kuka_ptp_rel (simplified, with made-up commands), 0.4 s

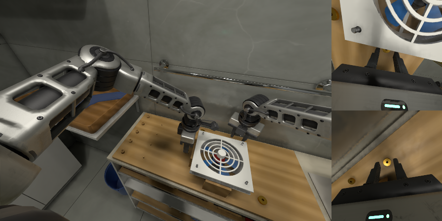R joints 86 20 -109 63 -94 66 -109, 583 -152 864, 17 -7 -98, -41 -91 0, 36. L joints 95 14 -122 86 -82 60 158, 458 57 862, 0 0 -100, -100 -2 0, 37. Torso joints 442. Base. Camera 120 30 1326, 73 27 -63, 35 -94 0

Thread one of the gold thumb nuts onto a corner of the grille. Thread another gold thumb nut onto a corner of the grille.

R: PTP_REL {A1 -0.34, A2 -0.43, A3 0.13, A4 -0.91, A5 0.40, A6 0.16, A7 -0.48}
L: PTP_REL {A1 -0.07, A2 -0.02, A3 -0.01, A4 -0.07, A5 -0.03, A6 -0.03, A7 -0.02}
